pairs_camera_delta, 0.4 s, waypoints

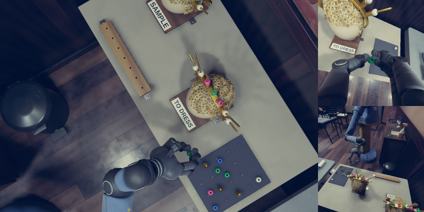R 100 152 1313, 61 -16 78, 61 72 -33, 7, tips 0 -15 175, 15 10 176, -15 19 179. Base. Camera 1520, -1 -9 -100

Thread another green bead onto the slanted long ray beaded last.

position x=-30 y=-83 z=-32 rotation rx=-8.2 ry=+5.7 rz=-4.1 grip=-7 thumb thumb_x=+0 thumb_y=+3 thumb_z=-1 index index_x=+0 index_y=+1 index_z=+0 middle middle_x=+0 middle_y=-10 middle_z=-3 | base forward=+0 left=+0 turn_left=+0.0
